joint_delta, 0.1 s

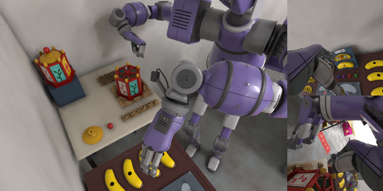R joints -37 44 77 121 127 -100 -122, 197 -389 986, 47 22 -86, -33 94 6, 0, tips 35 65 102, 21 42 64, 5 40 64, -10 38 59. L joints 127 17 -82 83 -115 87 -115, 605 -7 1115, 0 0 -100, -100 0 0, 96, tips 15 12 123, 21 -106 124, 4 -106 125, -13 -107 122. Torso joints 423. Base. Camera 812 148 1632, -50 -43 -75, -58 81 -8

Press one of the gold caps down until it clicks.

R446556497497480503613500t500500500i500500500m500499501r500500500 L500500500499500500500500 B500500500
